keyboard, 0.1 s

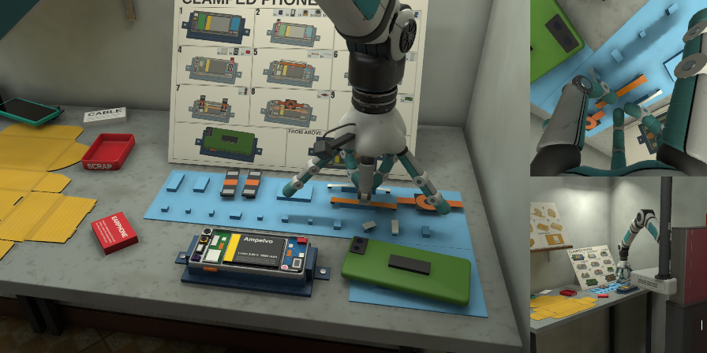R 137 454 606, 0 100 0, 24 0 97, 16, tips 0 -16 133, 113 -37 129, 9 13 132, -9 13 132, -111 -36 131. Base. Camera 485, -2 57 82, 100 4 0

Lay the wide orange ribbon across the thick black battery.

> f6
